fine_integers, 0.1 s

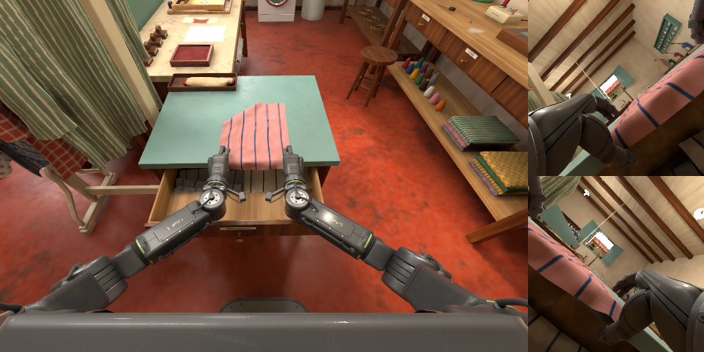R 590 -77 794, 74 0 -67, 67 1 74, 58, tips 12 4 104, 20 76 106, 6 75 106, -9 34 55, -18 33 50. L 588 130 796, 75 1 -67, -67 -1 -75, 59, tips 13 -3 105, 20 -75 106, 5 -74 105, -8 -34 55, -18 -33 50. Base. Head 0 54. Camera 126 0 1355, 58 0 -81, 0 -100 0
58996,-7690,79446,17183,17352,7676,5812,1231,439,10444,2011,7573,10580,573,7450,10551,-857,3382,5549,-1817,3306,4958,58783,13006,79622,-17302,17107,-7643,5877,1288,-295,10474,1978,-7470,10561,511,-7393,10550,-825,-3374,5546,-1756,-3301,5008,0,0,0,3,9504

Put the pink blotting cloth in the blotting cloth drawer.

58636,-7667,79928,17065,17387,7766,4943,1231,928,10444,2012,6884,10580,573,6966,10551,-859,3384,5563,-1794,3308,4961,58414,13042,80092,-17377,17027,-7602,4877,1288,-1035,10474,1979,-6984,10561,511,-6909,10550,-830,-3378,5541,-1734,-3300,5024,13,-5,0,24,9499
